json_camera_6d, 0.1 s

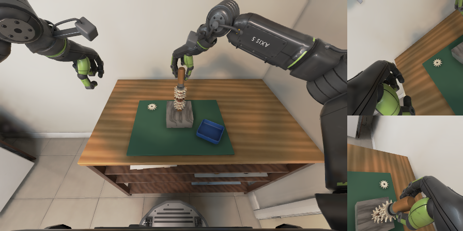R 32 -158 506, 0 65 76, -76 -49 42, 22, tips 15 28 124, 23 67 125, 6 64 124, -10 41 57, -22 41 52. L -239 -105 410, -1 66 75, 0 75 -66, 18, tips 17 -24 106, 17 -70 107, 6 -44 74, -10 -40 66, -22 -40 59. Base. Head 0 49. Camera 1349, 0 -66 -75
{"right": {"position": [0.032, -0.158, 0.506], "rotation": [-0.647, 0.575, -0.500, -0.762, -0.491, 0.422], "gripper": 0.022, "thumb": [0.015, 0.028, 0.124], "index": [0.023, 0.067, 0.125], "middle": [0.006, 0.064, 0.124], "ring": [-0.010, 0.041, 0.057], "little": [-0.022, 0.041, 0.052]}, "left": {"position": [-0.239, -0.105, 0.410], "rotation": [1.000, 0.003, 0.007, 0.003, 0.750, -0.661], "gripper": 0.018, "thumb": [0.017, -0.024, 0.106], "index": [0.017, -0.070, 0.107], "middle": [0.006, -0.044, 0.074], "ring": [-0.010, -0.040, 0.066], "little": [-0.022, -0.040, 0.059]}, "base": [0.000, 0.000, 0.000], "head": [-0.002, 0.849]}

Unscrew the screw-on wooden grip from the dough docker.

{"right": {"position": [0.033, -0.158, 0.507], "rotation": [-0.786, 0.467, -0.405, -0.618, -0.594, 0.514], "gripper": 0.024, "thumb": [0.015, 0.026, 0.124], "index": [0.023, 0.069, 0.125], "middle": [0.006, 0.066, 0.124], "ring": [-0.010, 0.041, 0.057], "little": [-0.021, 0.041, 0.052]}, "left": {"position": [-0.239, -0.106, 0.410], "rotation": [1.000, 0.003, 0.008, 0.003, 0.750, -0.662], "gripper": 0.018, "thumb": [0.017, -0.024, 0.106], "index": [0.017, -0.070, 0.107], "middle": [0.006, -0.044, 0.074], "ring": [-0.010, -0.040, 0.066], "little": [-0.021, -0.040, 0.059]}, "base": [0.000, 0.000, 0.000], "head": [0.000, 0.847]}
